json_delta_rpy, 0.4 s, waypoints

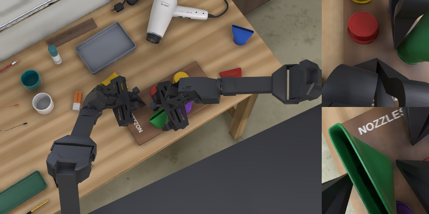R 351 93 32, 3 36 -93, 100 -6 1, 66. L 419 129 26, -12 -57 -81, -97 23 -2, 0. Camera -127 276 1596, 31 -12 -94, -43 -90 -3

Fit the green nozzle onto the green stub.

{"right": {"position": {"x": -0.4, "y": 0.3, "z": 14.2}, "rotation": {"roll": -0.3, "pitch": 0.4, "yaw": 0.1}}, "left": {"position": {"x": 0.0, "y": 0.2, "z": 0.0}, "rotation": {"roll": 0.0, "pitch": 0.2, "yaw": 0.1}}}
